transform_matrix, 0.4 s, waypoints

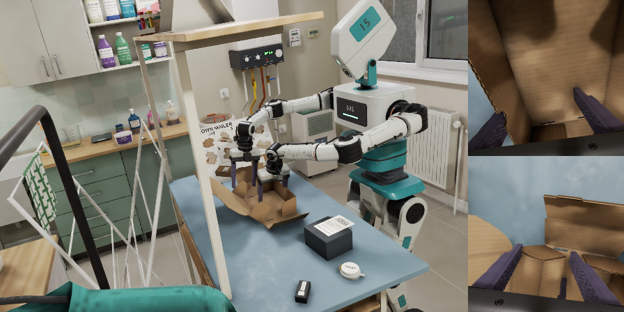R 610 -151 73, 18 -1 -98, -98 3 -18, 84. L 517 -66 17, 1 -35 -94, 100 -4 2, 97. Base. Camera 1037 1250 773, -26 -90 -36, -93 33 -15
right matrix: -0.034 -0.983 0.179 0.610 -0.999 0.034 -0.007 -0.151 0.001 -0.179 -0.984 0.073; gripper: 0.084
left matrix: 0.046 0.999 0.009 0.517 0.936 -0.040 -0.350 -0.066 -0.349 0.024 -0.937 0.017; gripper: 0.097
base: 0.000 0.000 0.000

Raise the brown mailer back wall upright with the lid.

right matrix: -0.035 -0.999 0.030 0.557 -0.999 0.035 -0.004 -0.152 0.003 -0.030 -1.000 0.078; gripper: 0.082
left matrix: 0.039 0.999 -0.017 0.520 0.939 -0.043 -0.342 -0.066 -0.342 -0.002 -0.940 -0.005; gripper: 0.100
